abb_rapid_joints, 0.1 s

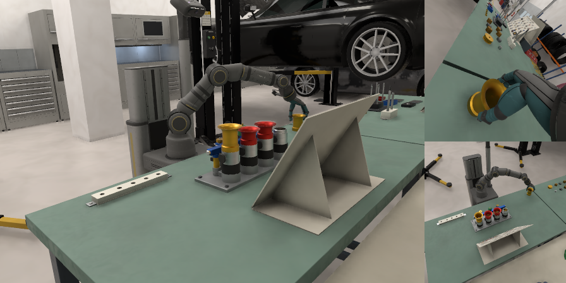R joints -50 35 14 71 -11 38 4, 354 511 60, 0 0 -100, 50 87 0, 58, tips 13 2 105, 18 78 105, 3 67 105. Torso joints 431. Base. Camera 1188 -921 419, -68 68 -28, 71 70 -4
MoveAbsJ [-49.6,34.8,13.6,71.4,-10.8,37.6,4.2], vmax, fine, tool0;
g_MoveTo 57.7;
Set_thumb [13.1,1.9,104.6];
Set_index [17.8,77.7,105.4];
Set_middle [3.4,66.6,105.1];
Set_torso [430.6];
Set_base [0.0,0.0,0.0];

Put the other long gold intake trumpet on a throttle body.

MoveAbsJ [-48.7,33.5,14.1,71.4,-10.2,38.8,3.3], vmax, fine, tool0;
g_MoveTo 40.5;
Set_thumb [13.2,15.1,104.8];
Set_index [17.0,69.7,105.8];
Set_middle [3.6,62.4,104.3];
Set_base [0.1,0.1,0.0];
